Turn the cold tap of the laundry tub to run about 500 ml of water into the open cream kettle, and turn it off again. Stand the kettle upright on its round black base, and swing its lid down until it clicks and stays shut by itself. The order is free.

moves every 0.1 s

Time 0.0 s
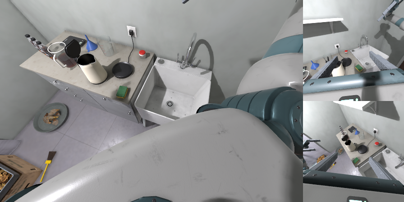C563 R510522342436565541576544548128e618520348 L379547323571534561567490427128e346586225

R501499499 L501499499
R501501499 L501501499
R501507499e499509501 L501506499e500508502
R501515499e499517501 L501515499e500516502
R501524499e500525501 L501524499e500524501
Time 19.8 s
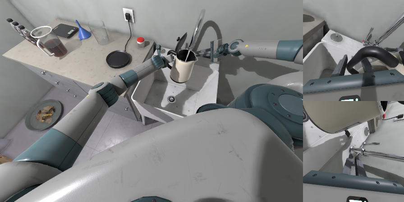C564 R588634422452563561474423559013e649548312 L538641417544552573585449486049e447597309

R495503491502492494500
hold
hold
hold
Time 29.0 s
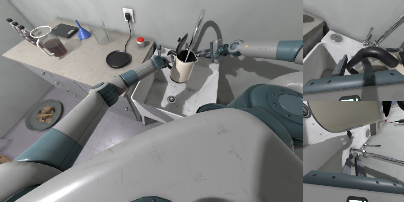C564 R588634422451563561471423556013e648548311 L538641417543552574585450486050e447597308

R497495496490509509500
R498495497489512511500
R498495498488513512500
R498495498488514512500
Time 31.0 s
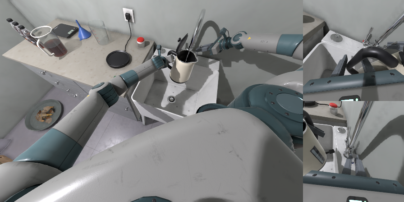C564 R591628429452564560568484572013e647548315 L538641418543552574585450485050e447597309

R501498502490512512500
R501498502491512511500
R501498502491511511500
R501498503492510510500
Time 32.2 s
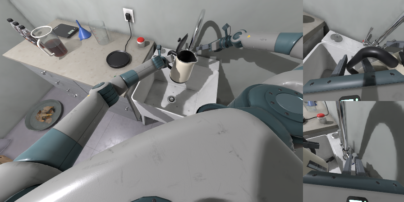C563 R592628432452564560581507558013e646548318 L538641418543552574585450485050e448597310

R499498498500500500500
hold
hold
hold
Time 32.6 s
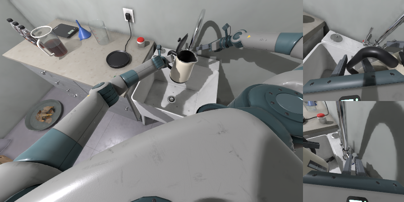C564 R592628432452564560581507558013e646548317 L538641418543552574586450485050e448597309

R499497498
hold
hold
hold
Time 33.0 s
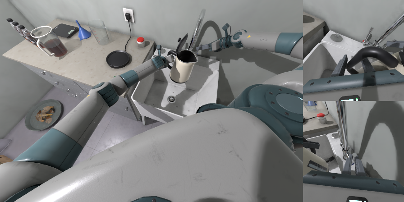C564 R592628432452564560581507558013e646548317 L538641418543552574585450485050e447597309

R499497498500500500500
hold
hold
hold
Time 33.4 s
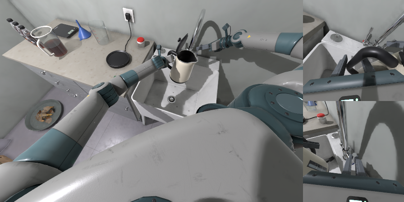C564 R592628432452564560581507558013e646548317 L538641418543552574585450485050e447597309

R499497498500500500531 L494495493
L488495491497501496500
L478494487498502496500
R498496497 L472493484498504496500
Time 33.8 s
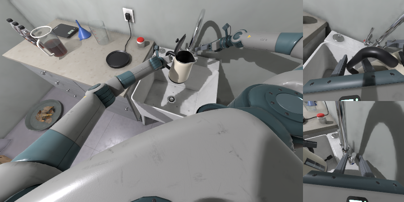C564 R592628432452564560581507558044e646548316 L534640416544552574585450484050e443598308

R502493494499500501500 L467490483498504495500
R507488489 L464484483498504495500e454496498
R514480481 L463476486498504496500e455488501
R517473474 L464468489e456480503
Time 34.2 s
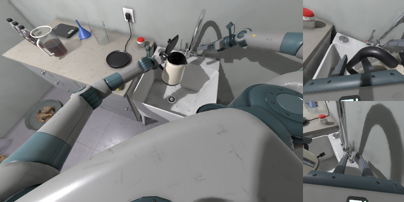C564 R595625428451564559581508558044e648548313 L522636411547550573584450479050e427599306

R519469467501499500500 L465461494e461473506
R517468462502498500517 L466455498e464468508
R513469455504497501500 L465452501496500496500e466465508
R509470449505496502528 L465452502e467463507
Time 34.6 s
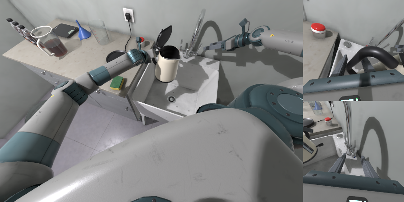C564 R601614416450562560580506560075e654545299 L510623412548549572584450478050e414591307

R505472444506495502500 L462453503e469463506
R502473440507494502516 L459456503497499497500e469465503
R500474439507494503500 L454461505496498497500e469468500
R500474440507494503517 L450467506497497497500e469471497
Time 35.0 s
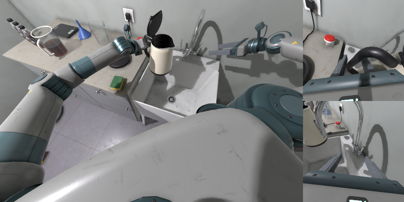C563 R602606397445556562576503564108e659544278 L496610414547550573584450480050e403581308

R500476444507494503500 L444474509496496496500e469475494
R500479450506494502500 L439480511497495496500e470478492
R499484461505495502500 L435488513497493497500e472483490
R499488472 L433492513497493497500e474486489
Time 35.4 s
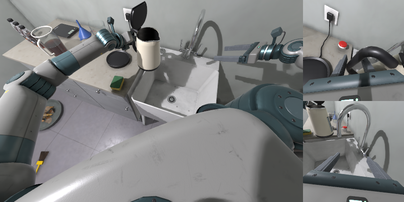C563 R603599381441551562573500569111e660547258 L476604420543549576585450485050e392575305

R499493484 L433496514496492497500e477488489
R500496493501499501500 L433496514496492496500e479488490
R500498497 L434495513495492496500e481487491
L434495513496492496500e482486491
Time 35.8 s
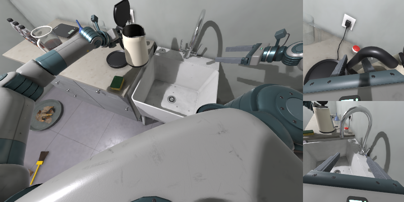C563 R603599379440550562572500570111e660549254 L453605425536550579586450493050e384572300

L435495512496493496500e484487491
L437496512497493496500e487488493
L443496510497494496500e490490494
L449498509497494496500e494492497
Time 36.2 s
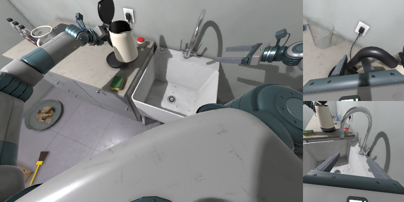C563 R603598379439550562572500570111e660549254 L433605431530551581586449499050e379568298

R500498498 L458499508e498494499
L466501507497497496500e501497500
L472502506e503499501
L475504505498498496500e504501502
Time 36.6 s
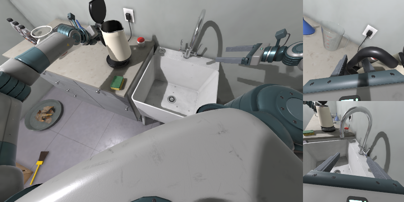C563 R603598379439550562572500570111e660549254 L421606435528551582586450502050e378567297

L476505505e506502504
L478506505e508504504
L481505504497499496500e509504504
L486503502e508504504
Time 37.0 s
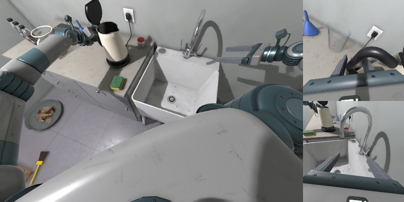C563 R603598379439550562572500570111e660549254 L413610438527551582586450503050e380568298

L492500499e506503503
Le504501502
hold
hold
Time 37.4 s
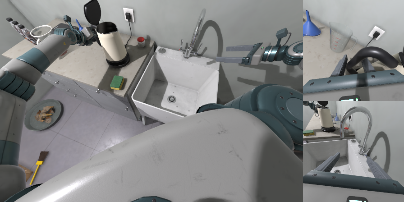C563 R603598379439550562572500570111e660549254 L412610439526551582586450503050e380568299

L501496495497500495500
hold
L500496496498500494500
hold
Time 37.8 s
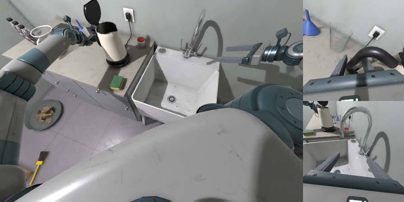C563 R603598379439550562572500570111e660549254 L412610439527550582586449503050e381569299

hold
L501495495
L501495495
hold
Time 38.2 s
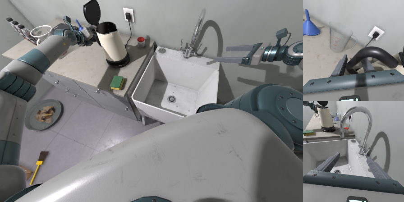C563 R603598379439550562572500570111e660549254 L412610439527550582586449502050e380569298

hold
hold
L501495495
L501495494
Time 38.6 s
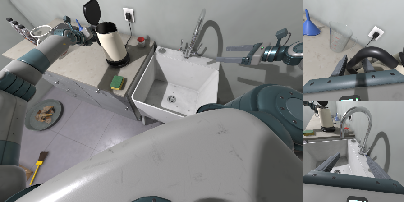C563 R603598379439550562572500570111e660549254 L412610439527550582586449503050e380569298

hold
hold
hold
hold
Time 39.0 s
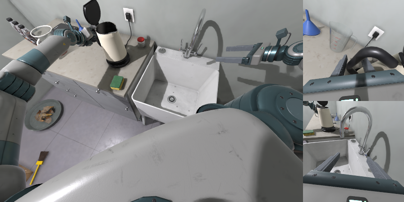C563 R603598379439550562572500570111e660549254 L412610438528550582586449502050e380569298

L501499496
L502503497497500497500
L503507497
L502509497498500497500
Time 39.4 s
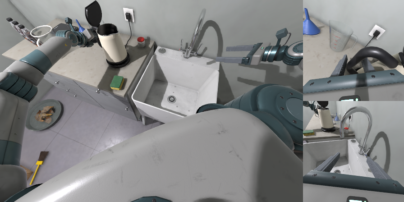C563 R603598379439550562572500570111e660549254 L412613439527550582586450502050e381570299

L502508497
L501507496498499496500
L501505496
L501504496
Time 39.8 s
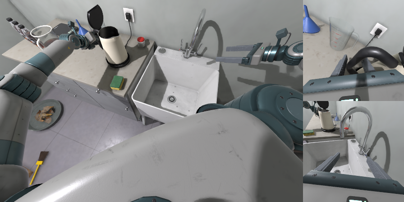C563 R603598379439550562572500570111e660549254 L412617439527550582586450503050e382572299

L501502496
hold
hold
hold
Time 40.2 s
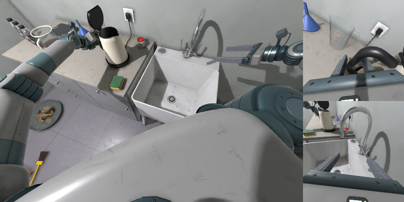C563 R603598379439550562572500570111e660549254 L412618439527551582586449504050e383573300

L501500497502500502519
L502501497
L503504496
L502503496
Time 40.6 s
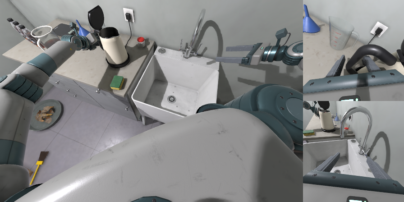C563 R603598379439550562572500570111e660549255 L413618440525550583587451503069e383573300

L500497490
L495490481
L490481469
L488475459
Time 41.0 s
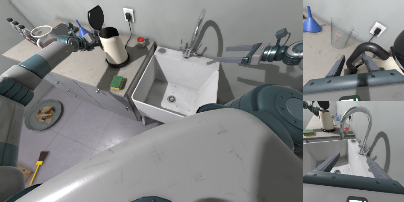C563 R603598379439550562572500570111e660549254 L411614433525550583587451503069e377572295

L486471453
L486469452500502500482e460484462
L488466459499505503500e468478470
L490464469498509506461e477470481
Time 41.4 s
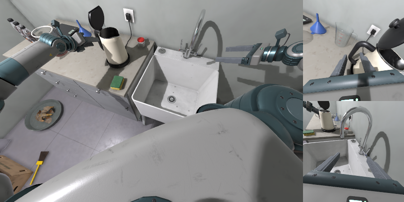C563 R603598379439550562572500570111e660549255 L406605419527551582588452501036e363567283

L495466483498512509500e489468496
L497467495497514511472
L499469502497515512500
L500469505498516512500
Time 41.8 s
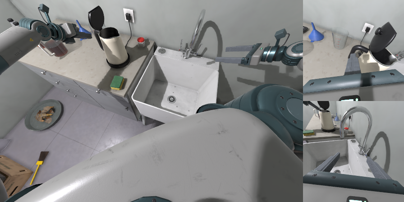C563 R603599379439550562572500570111e660549255 L405594417532557576592464488000e361557283

L502468504499516513500
L503466503501515514500
L504464503503513515500
L505464502504512515500
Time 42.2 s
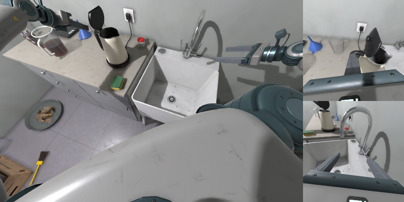C563 R603598379439550562572500570111e660549255 L406583419535561571594479472000e364550287

L505464502504512515500
L506466501504512515500
L511469499504510513500
L518474494503508510500
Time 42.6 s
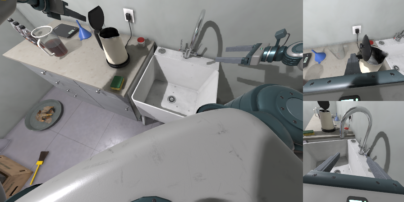C563 R603598379439550562572500570111e660549255 L409572419534564569591497459000e366542290

L525481489
L529487485
L531494484
L531498483
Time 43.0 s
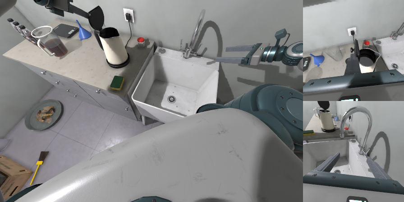C563 R603598379439550562572500570111e660549255 L419568415533564569590500456000e366538290

L531502484
L531507483
L530513484
L527517485500501500500
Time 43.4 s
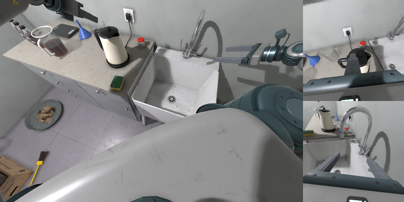C563 R603598379439550562572500570111e660549255 L429571410533564569590500456000e366537289

L524522487e502506503
L520525488
L515524491
L511523493
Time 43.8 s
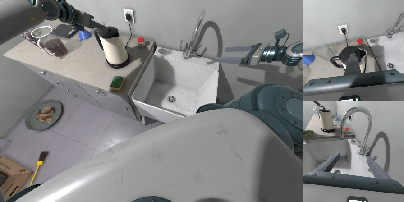C563 R603599379439550562572500570111e660549255 L436580407534564569590500456000e366540290

L507520495
L504517496
L502511497
hold
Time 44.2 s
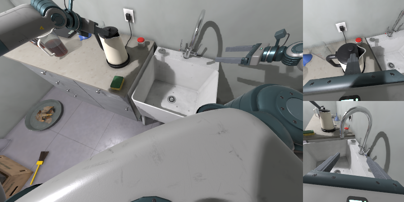C563 R603599379439550562572500570111e660549255 L438585406534564569590500456000e366544290

hold
L500502498
hold
L499501497
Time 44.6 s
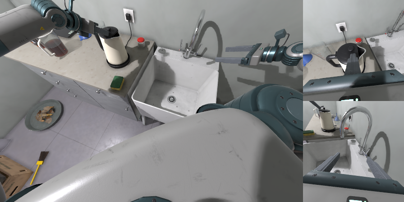C563 R603599379439550562572500570111e660549255 L438585406534564569590500456000e366544290

L498494494
L496484489
L492470482
L489458476500500500535e487474483
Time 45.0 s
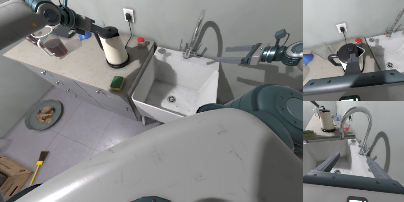C563 R603599379439550562572500570111e660549255 L436579403534564569590500456000e364542288

L485452469
L483449464500500500540
L481448459500500500540
L479448457500500500540
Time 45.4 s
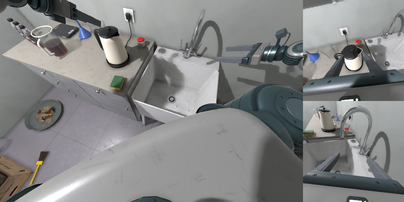C563 R603598379439550562572500570111e660549255 L431564393534564569590500456075e358532279

L480451457499500500539
L481456460499500500532
L486465468
L490475477
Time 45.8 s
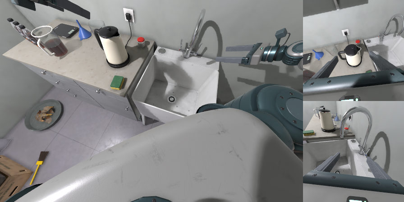C563 R603598379439550562572500570111e660549255 L425547379533564569590500456128e352525268

L494485487
hold
hold
hold
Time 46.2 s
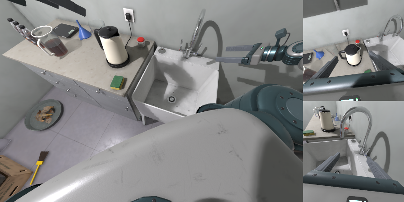C563 R603598379439550562572500570111e660549255 L424545377533564569590500456128e351524265

hold
hold
L499499499
L499500500
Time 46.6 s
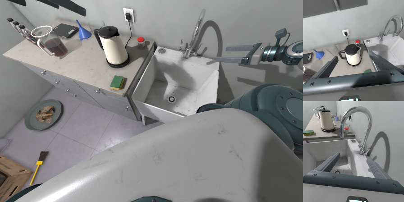C563 R603598379439550562572500570111e660549255 L423545377533564569590500456128e351523265

hold
hold
hold
hold
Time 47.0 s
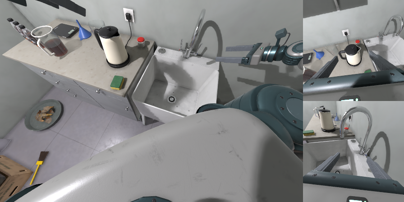C563 R603598379439550562572500570111e660549255 L423545377533564569590500456128e351524266

hold
hold
hold
hold
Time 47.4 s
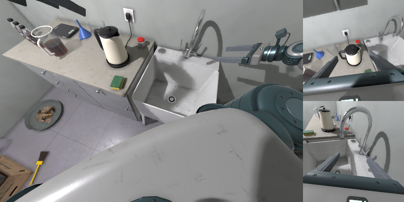C563 R603598379439550562572500570111e660549255 L423545377533564569590500456128e351524266

hold
hold
hold
hold
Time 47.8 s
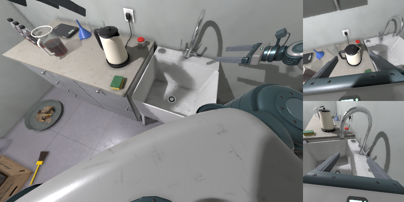C563 R603598379439550562572500570111e660549255 L423545377533564569590500456128e351524266

hold
hold
hold
hold
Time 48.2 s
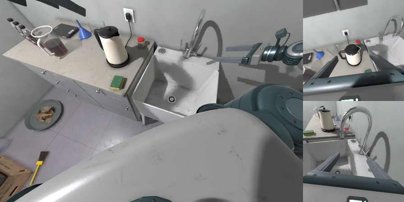C563 R603598379439550562572500570111e660549255 L423545377533564569590500456128e351524266

done
